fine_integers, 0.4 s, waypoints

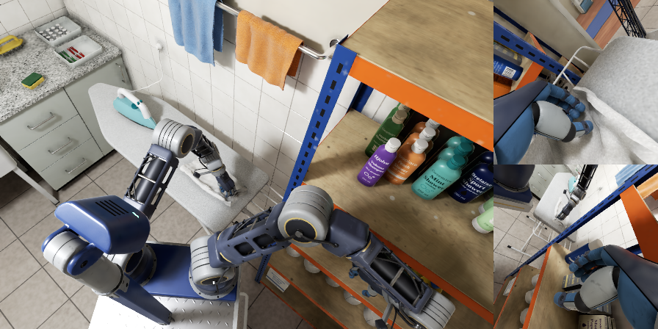R 167 -547 1249, 0 0 -100, 86 50 0, 37, tips 12 14 105, 18 64 105, 3 65 105, -11 64 102. L 584 -130 912, 0 0 -100, 63 78 0, 15, tips 12 -26 104, 17 -53 105, 3 -53 105, -11 -53 103. Camera -32 -202 2106, 54 -1 -84, 7 -100 6
16738,-54748,124905,-15623,-27240,-16,3732,1247,1427,10459,1755,6384,10506,348,6454,10532,-1065,6426,10193,58350,-13045,91176,-10468,-29579,-1,1475,1233,-2560,10448,1743,-5312,10504,328,-5278,10522,-1059,-5283,10253

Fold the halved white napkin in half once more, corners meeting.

16683,-54709,124905,-15584,-27253,-36,3738,1265,1434,10462,1751,6388,10504,351,6506,10504,-1061,6431,10190,61114,-16890,94676,-10448,-29599,4,2848,1225,-1864,10448,1749,-6030,10512,327,-5991,10492,-1060,-6028,10253
